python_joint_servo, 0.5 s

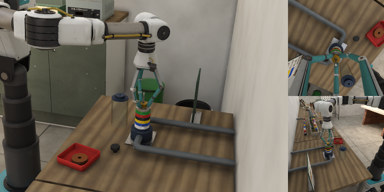R joints 94 30 -96 76 -87 86 43, 603 -90 152, 0 0 -100, -100 -6 0, 24, tips 0 -18 199, 16 9 199, -16 11 199. Torso joints 387. Base. Camera 918 -1272 739, -23 88 -41, 96 28 5
arm.servo_j([1.633, 0.521, -1.669, 1.326, -1.521, 1.500, 0.745])
arm.gripper.move(0.024)
arm.move_thumb(0.000, -0.018, 0.199)
arm.move_index(0.016, 0.009, 0.199)
arm.move_middle(-0.016, 0.011, 0.199)
torso.move(0.387)
base.move(0.000, 0.000, 0.000)

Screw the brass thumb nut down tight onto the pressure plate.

arm.servo_j([1.645, 0.514, -1.693, 1.324, -1.508, 1.488, 2.074])
arm.gripper.move(0.009)
arm.move_thumb(0.000, -0.002, 0.194)
arm.move_index(-0.005, 0.000, 0.191)
arm.move_middle(0.003, -0.007, 0.191)
torso.move(0.389)
